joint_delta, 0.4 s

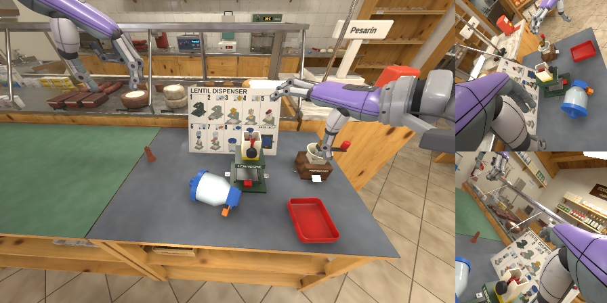R joints 74 71 -25 135 -102 53 -160, 460 -149 317, 35 31 -88, 67 57 47, 96, tips 15 -36 106, 21 130 107, 4 131 108, -13 131 104. L joints 127 54 -56 95 106 -97 -17, 481 218 405, 5 11 -99, -46 89 8, 49, tips 15 -15 125, 24 -79 125, 7 -79 125, -10 -40 66. Torso joints 409. Base. Head 0 41. Camera 178 0 497, 75 0 -66, 0 -100 0

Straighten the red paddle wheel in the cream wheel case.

R500500500500501500500500t500500500i500501500m500500500r500500500 L481399423636368546484501t500501500i500500500m500500500r500500500
